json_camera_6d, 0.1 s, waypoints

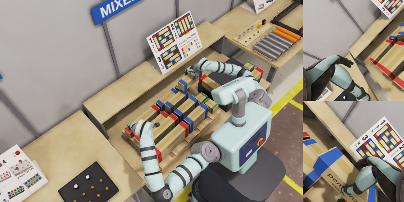R 265 -164 1806, 9 60 80, -68 -55 48, 50, tips 13 7 105, 17 70 105, 4 71 105. L -72 169 1364, 9 60 79, 67 56 -50, 81, tips 13 10 103, 18 -89 104, 3 -90 105. Base. Camera 1674, -9 -60 -80
{"right": {"position": [0.265, -0.164, 1.806], "rotation": [-0.725, 0.587, -0.360, -0.683, -0.549, 0.482], "gripper": 0.050, "thumb": [0.013, 0.007, 0.105], "index": [0.017, 0.070, 0.105], "middle": [0.004, 0.071, 0.105]}, "left": {"position": [-0.072, 0.169, 1.364], "rotation": [0.739, -0.576, 0.349, 0.667, 0.555, -0.497], "gripper": 0.081, "thumb": [0.013, 0.010, 0.103], "index": [0.018, -0.089, 0.104], "middle": [0.003, -0.090, 0.105]}, "base": [0.000, 0.000, 0.000]}

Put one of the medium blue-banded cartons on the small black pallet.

{"right": {"position": [0.367, -0.184, 1.827], "rotation": [-0.719, 0.592, -0.365, -0.690, -0.540, 0.482], "gripper": 0.035, "thumb": [0.017, 0.049, 0.092], "index": [0.017, 0.041, 0.099], "middle": [0.003, 0.055, 0.101]}, "left": {"position": [-0.073, 0.170, 1.363], "rotation": [0.739, -0.576, 0.349, 0.667, 0.555, -0.497], "gripper": 0.081, "thumb": [0.013, 0.010, 0.103], "index": [0.018, -0.089, 0.104], "middle": [0.003, -0.090, 0.105]}, "base": [0.000, -0.001, 0.000]}
